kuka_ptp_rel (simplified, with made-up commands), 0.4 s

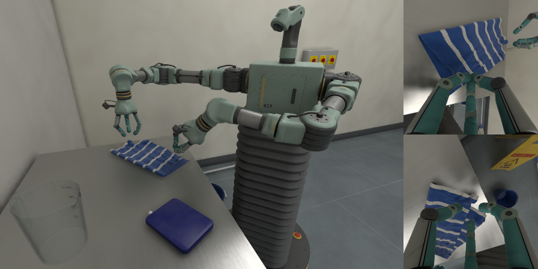R joints 89 88 -83 94 -130 119 -22, 362 -586 66, 0 0 -100, -97 22 0, 36, tips 0 -26 147, 23 13 147, -22 13 147. L joints 80 -10 -85 87 -121 61 -10, 399 -317 63, 0 -69 -72, 0 -72 69, 0, tips 0 7 147, 6 -4 147, -7 -4 147. Torso joints 345. Camera 1023 77 446, -83 -39 -41, -42 91 0

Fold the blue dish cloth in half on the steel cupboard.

R: PTP_REL {A1 -3.76, A2 0.15, A3 -1.76, A4 -1.70, A5 3.73, A6 -7.99, A7 2.37}
R: GRIP(36.2)
L: PTP_REL {A1 2.15, A2 -6.50, A3 -4.15, A4 -9.04, A5 3.09, A6 5.01, A7 -4.16}
